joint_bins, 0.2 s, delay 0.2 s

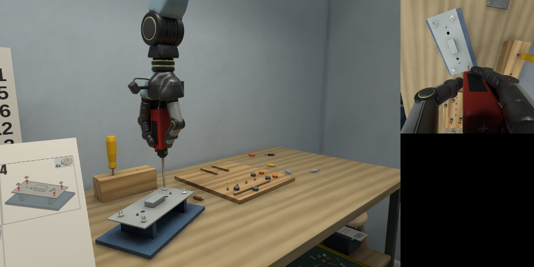R joints 5 55 -6 101 11 21 2, 721 -113 208, 4 -2 -100, 93 -36 5, 35, tips 0 -19 174, 30 15 177, 0 40 178, -30 15 177. Torso joints 800. Camera 296 537 349, 43 -89 -17, -90 -43 -2

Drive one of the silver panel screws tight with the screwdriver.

128 128 128 128 128 128 128 34 128 128 128 128 128 128 128 128 128 128 128 128 128
